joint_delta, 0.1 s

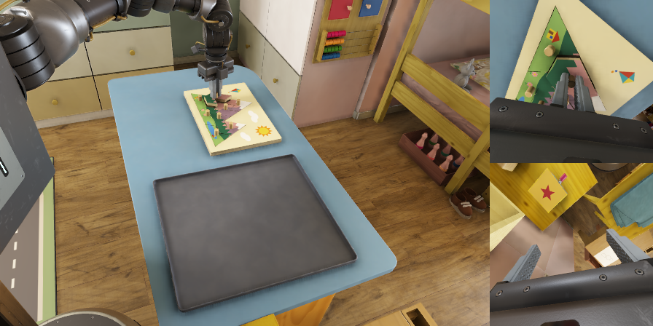R joints -13 135 20 113 -71 40 134, 416 -456 382, 0 0 -100, 0 100 0, 110. L joints 98 81 -126 58 -65 16 26, 342 772 52, 0 0 -100, 71 71 0, 11. Torso joints 740. Base. Camera 493 -246 731, -2 72 -70, 99 9 6

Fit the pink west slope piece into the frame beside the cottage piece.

R501500500500500500500500 L485499501502515504506489 B500500500
